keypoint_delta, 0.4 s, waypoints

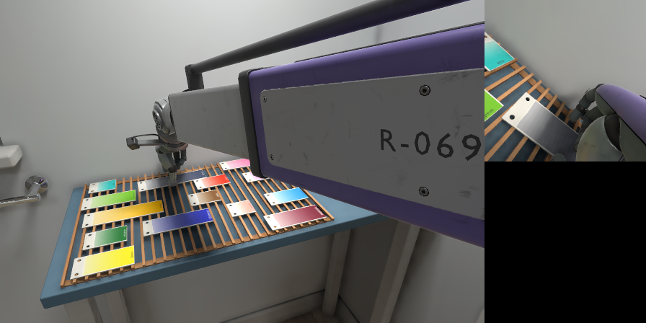R -189 378 653, 0 100 0, -39 0 92, 25, tips 16 18 106, 16 79 105, 7 36 87, -9 32 78, -18 32 70. Base. Camera 396, 0 45 89, 100 1 0

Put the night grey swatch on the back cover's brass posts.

R499513500503499496499499504t500500500i500500500m500500500r500500500l500500501 B500500500
